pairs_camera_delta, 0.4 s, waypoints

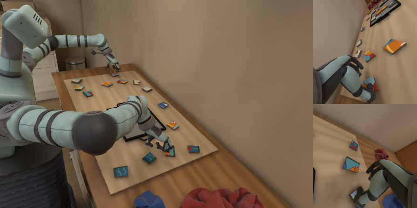R 7 178 796, -10 84 54, 92 28 -27, 29, tips 13 10 91, 13 68 92, 5 36 62. L -282 -211 1342, -10 83 54, -91 -30 28, 30, tips 13 -10 91, 13 -69 92, 5 -37 63. Base. Camera 627, 10 -84 -54

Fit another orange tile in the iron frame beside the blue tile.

R: position x=+40 y=+2 z=+32 rotation rx=+2.1 ry=-17.7 rz=-11.9 grip=+1 thumb thumb_x=-1 thumb_y=+0 thumb_z=+0 index index_x=+0 index_y=+0 index_z=+0 middle middle_x=+0 middle_y=+0 middle_z=+0 | L: position x=-4 y=+16 z=-33 rotation rx=+2.1 ry=-22.5 rz=-14.8 grip=+1 thumb thumb_x=+0 thumb_y=-1 thumb_z=+0 index index_x=+0 index_y=+0 index_z=+0 middle middle_x=+0 middle_y=+0 middle_z=+0 | base forward=+0 left=+0 turn_left=+0.0
